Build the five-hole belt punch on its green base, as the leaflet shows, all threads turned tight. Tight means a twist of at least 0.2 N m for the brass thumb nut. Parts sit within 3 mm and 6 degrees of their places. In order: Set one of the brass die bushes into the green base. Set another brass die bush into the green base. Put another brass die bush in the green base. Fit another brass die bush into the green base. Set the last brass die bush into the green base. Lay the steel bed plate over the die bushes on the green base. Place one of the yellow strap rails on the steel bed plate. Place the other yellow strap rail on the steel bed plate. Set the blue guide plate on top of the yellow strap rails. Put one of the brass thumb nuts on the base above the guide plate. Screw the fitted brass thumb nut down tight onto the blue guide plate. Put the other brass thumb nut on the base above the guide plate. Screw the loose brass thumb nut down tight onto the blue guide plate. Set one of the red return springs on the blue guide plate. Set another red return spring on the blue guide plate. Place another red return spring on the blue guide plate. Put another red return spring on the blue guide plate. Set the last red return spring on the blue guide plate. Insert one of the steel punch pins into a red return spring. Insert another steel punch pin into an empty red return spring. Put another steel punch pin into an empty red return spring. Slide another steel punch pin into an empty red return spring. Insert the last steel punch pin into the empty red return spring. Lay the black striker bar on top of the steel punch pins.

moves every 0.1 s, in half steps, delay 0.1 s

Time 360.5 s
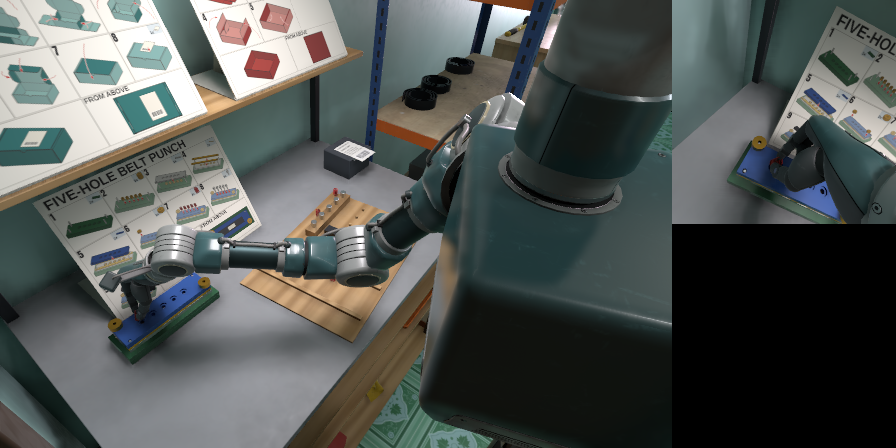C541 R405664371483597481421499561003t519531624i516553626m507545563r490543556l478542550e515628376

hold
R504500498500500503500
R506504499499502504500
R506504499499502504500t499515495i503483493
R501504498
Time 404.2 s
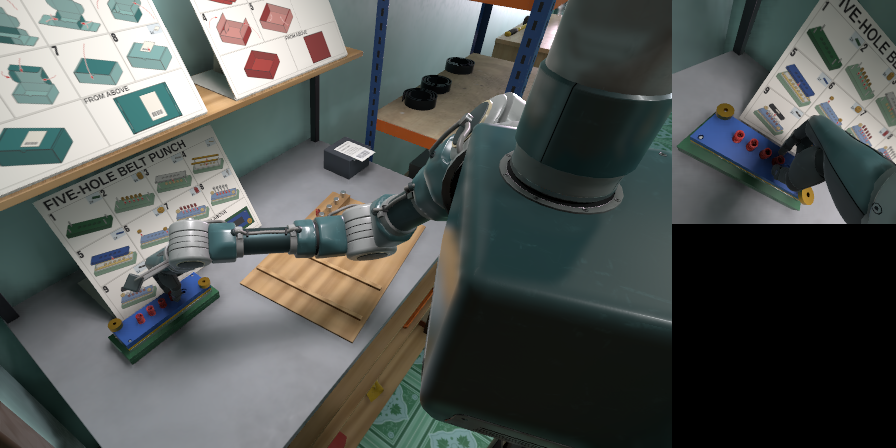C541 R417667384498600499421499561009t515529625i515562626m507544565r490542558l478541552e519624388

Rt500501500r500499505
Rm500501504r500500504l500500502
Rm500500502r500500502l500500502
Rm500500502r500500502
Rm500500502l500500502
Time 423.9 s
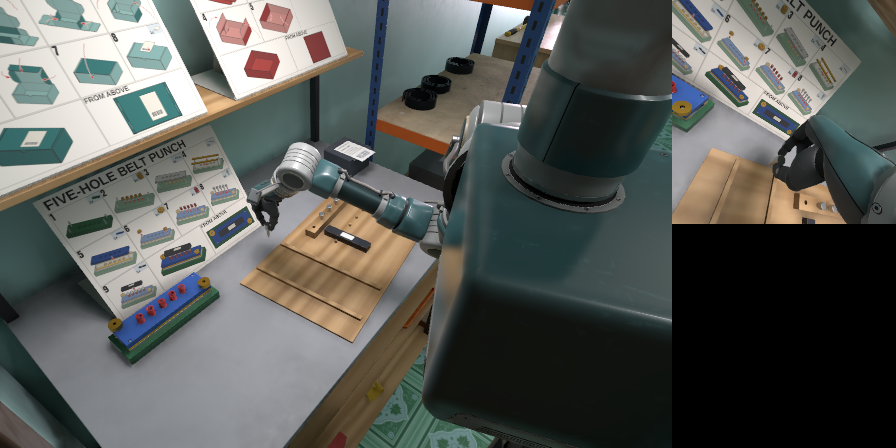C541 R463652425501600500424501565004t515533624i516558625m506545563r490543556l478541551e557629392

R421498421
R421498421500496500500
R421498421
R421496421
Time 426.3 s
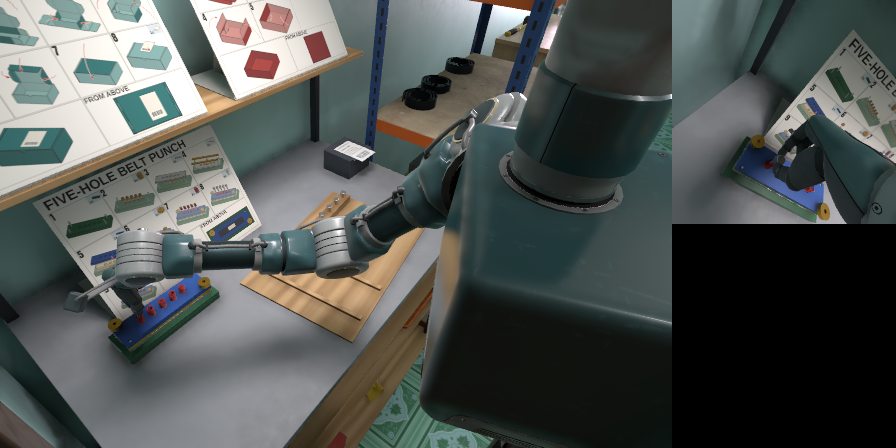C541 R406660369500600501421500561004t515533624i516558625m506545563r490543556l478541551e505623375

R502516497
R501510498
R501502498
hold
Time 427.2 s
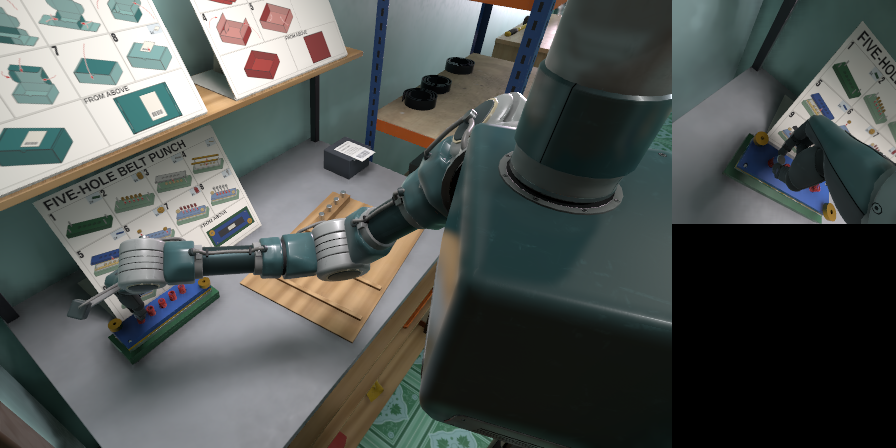C541 R406664369501600501421500561006t515532624i516560626m506545563r490543556l478541551e506623375

Rt500498500i500501500
Rt500498500i500502500
Rt500498500
Ri499503500m500500502r500499501l500499501
Ri499503500r500497503l501498503
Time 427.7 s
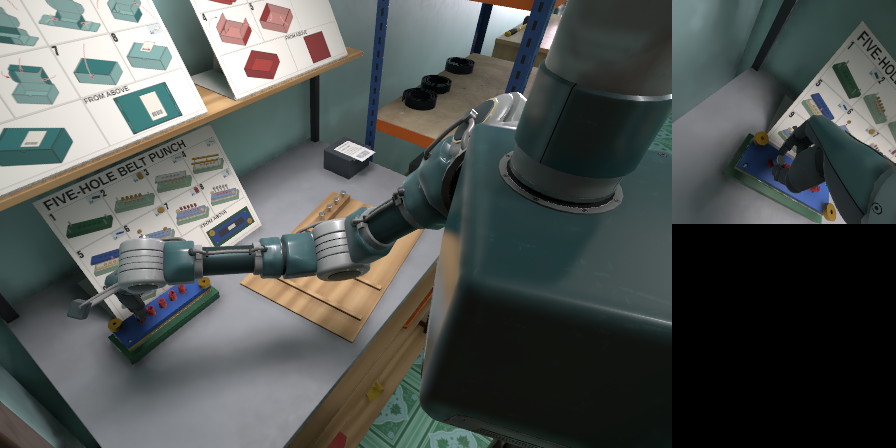C541 R406664369501600501421500561009t515530624i516561626m506545563r490543556l478541551e506623375

Rm500499507r500498506l501498505
Rm500497506r500499504
Rm500499506r500500503
Rm500500505r500500502l500500502
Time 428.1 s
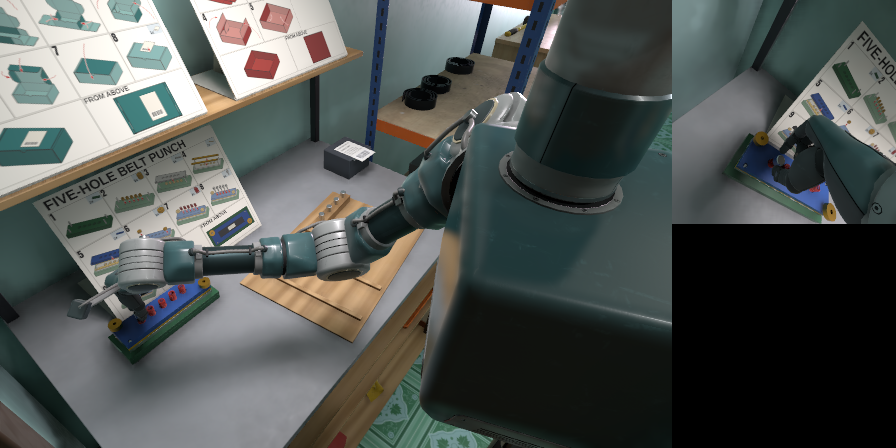C541 R406664369501600501421500561010t515529624i515565626m506543569r490540561l479539555e506623375

Rm500501504r500500502
Rr500500502l500500502
R503496500t500497501i500503500r500500502l500500502
R511476508r500500502
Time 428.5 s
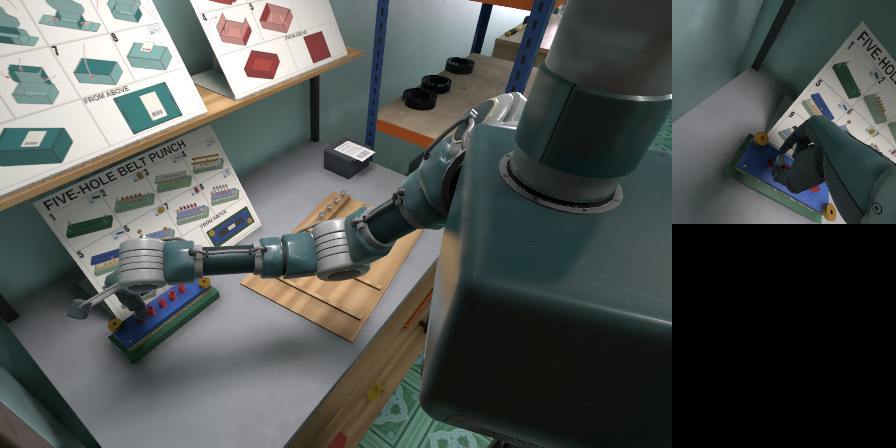C541 R406664369501600501421500561011t515529624i515565626m506543574r490540564l479539558e506623375

R526458523t500498500
R550464547r500500501
R570484568e565508560
R580498578e578506567
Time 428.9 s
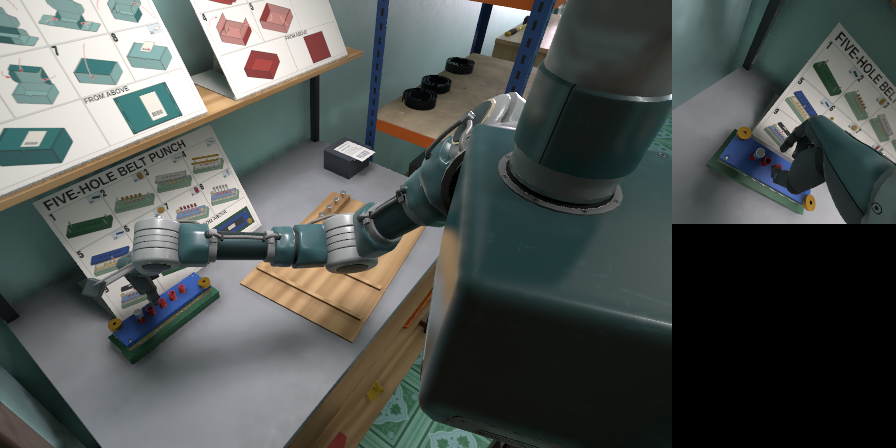C541 R413657376500600501421500561014t515526624i515568626m506544574r490540565l478539559e510624380

R580500578
R581500576
R579498575
R579500575
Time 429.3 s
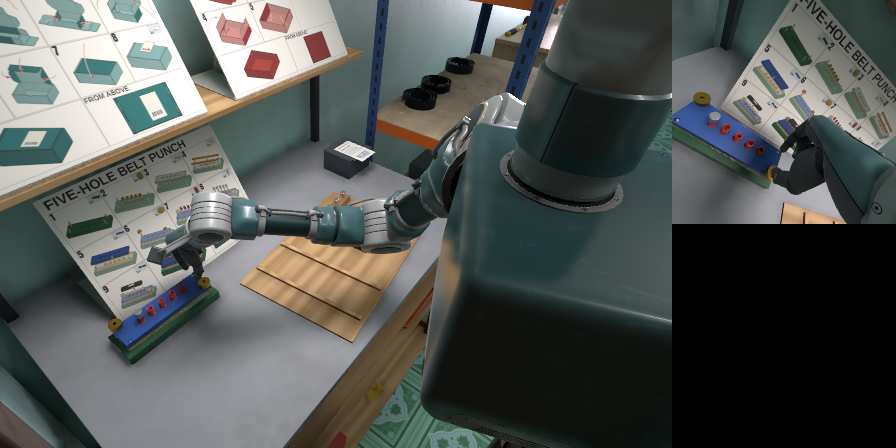C541 R430657393500600501421500561015t515526624i515568626m506544574r490540566l478539559e527625393

R580500578
R580500578e587468553
R580500578
R580502578
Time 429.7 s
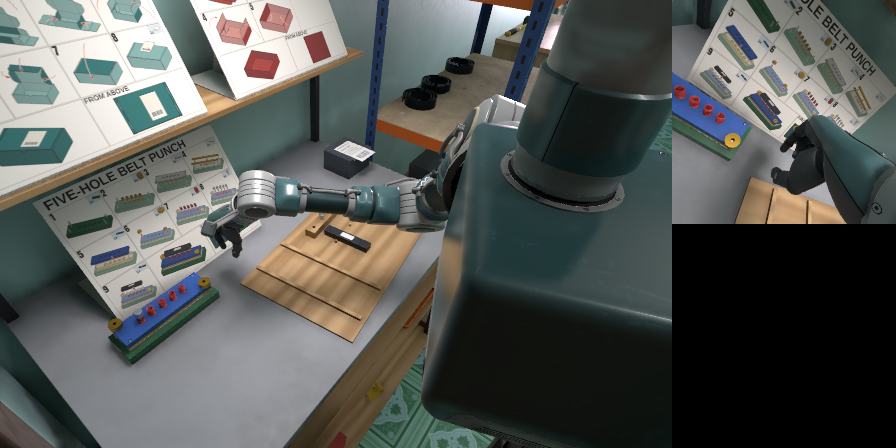C541 R446657410501600501421500561015t515526624i515568626m506544574r490540566l478539559e545621404

R578504577
R579504575
R581504576498500499500
R580506578
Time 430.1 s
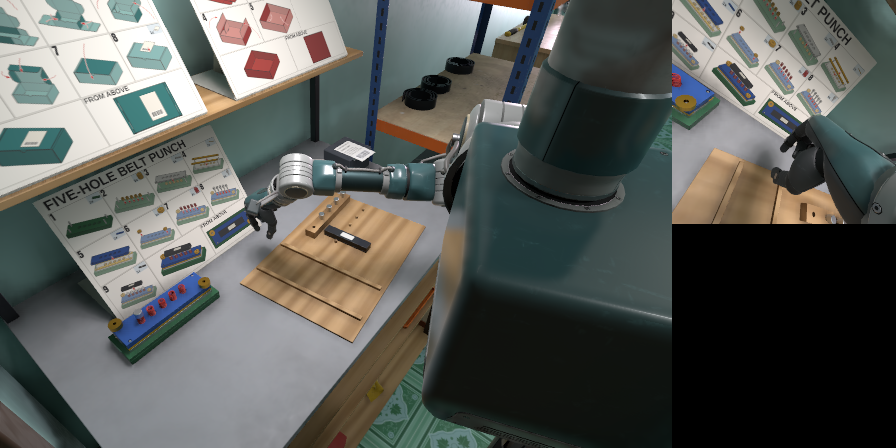C541 R463658427501600501420500561015t515526624i515568626m506544574r490540566l478539559e563611412

R580506578500500500500
R578506577
R578504577
R578506577
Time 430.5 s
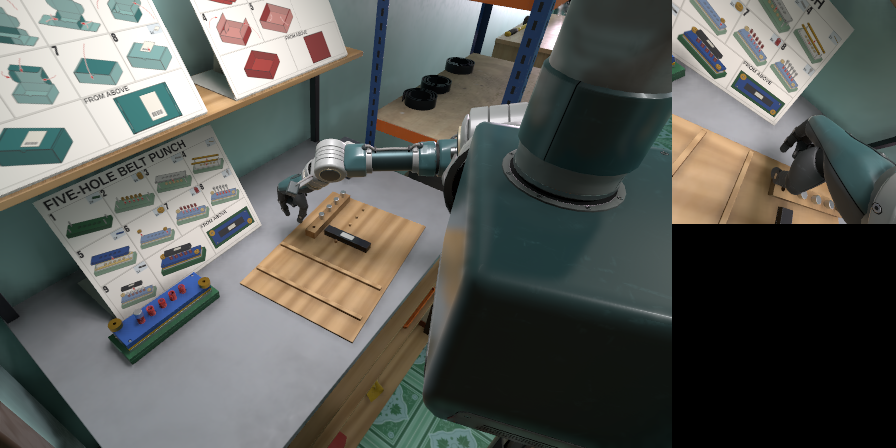C541 R477660441501600500420501560015t515526624i515568626m506544574r490540566l478539559e578598417

R576508573
R560516557e525462506
R541522536e512480504
R520516517e502494501
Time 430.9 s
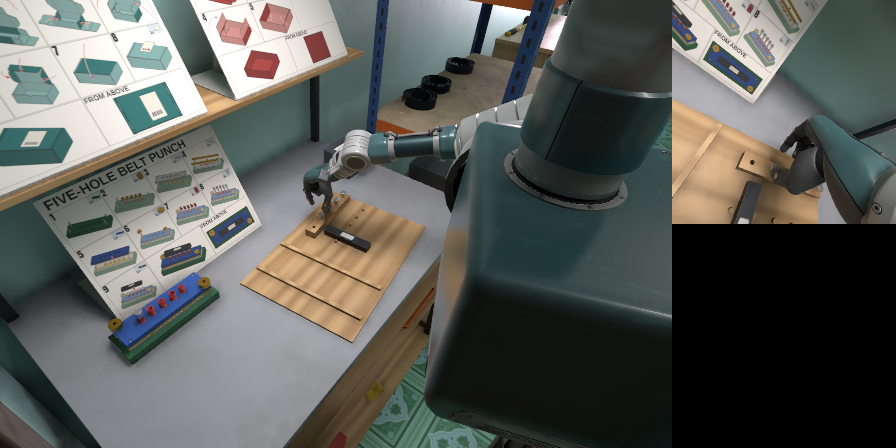C541 R493663458501600500420501560015t515526624i515568626m506544574r490540566l478539559e587588418

hold
hold
hold
R501518498
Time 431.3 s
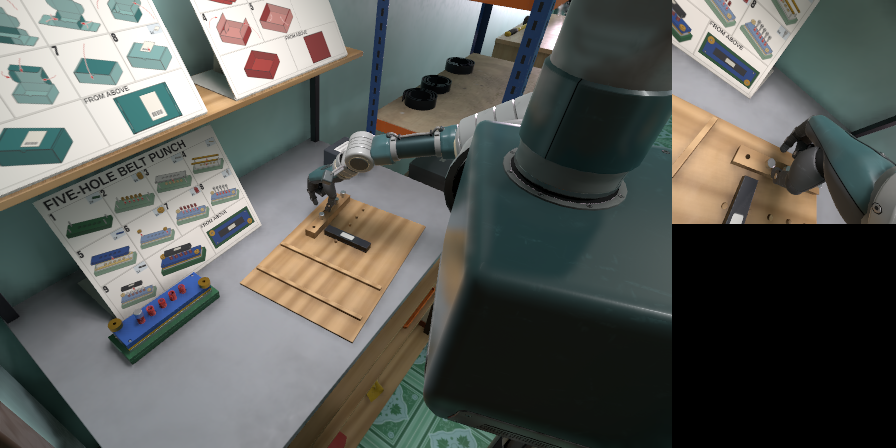C541 R494664459501600500420501560015t515526624i515568626m506544574r490540566l478539559e587587418

R501536498
R501538498
R500526497
R501514496
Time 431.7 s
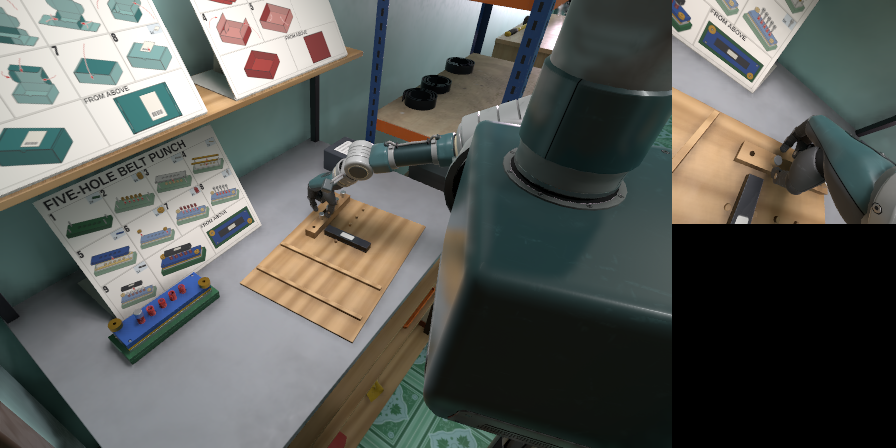C541 R495671459501600500420501561015t515526624i515568626m506544574r490540566l478539559e586591417

hold
hold
Rt500502500i500496500
Rt500505500i500494500
Ri500494500
